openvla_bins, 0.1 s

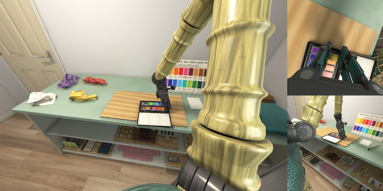R 171 73 770, 34 77 54, -6 59 -81, 29. Base. Head -40 36. Camera 572, 0 -81 -59

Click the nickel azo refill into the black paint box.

128 131 130 128 128 128 40 128 128 128 128 128
